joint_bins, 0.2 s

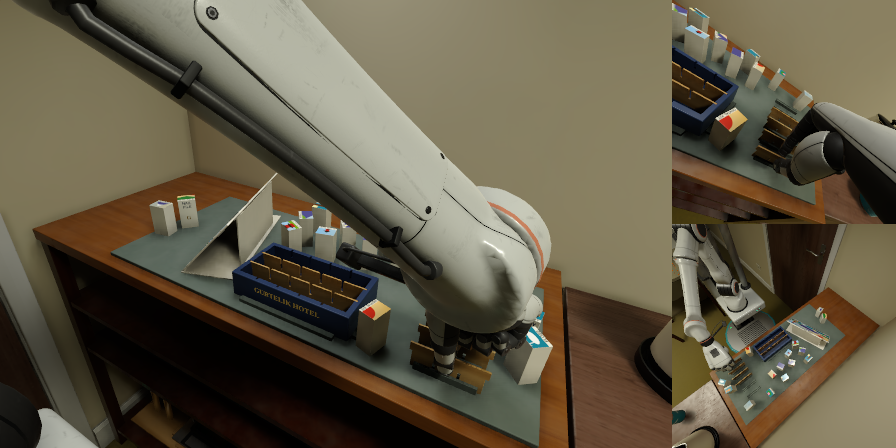R joints 45 -1 131 50 33 -95, 476 -260 52, 7 -1 -100, 99 -11 7, 0, tips 21 56 176, 23 77 178, 9 61 105, -14 57 93, -30 56 84. Torso joints 412. Base. Camera 80 -277 436, 79 40 -46, 47 -88 5

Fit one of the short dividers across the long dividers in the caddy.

128 128 127 126 129 130 0 128 134 126 128 124 126 128 127 126 128 128 127 129 128 126 128 128 128 128
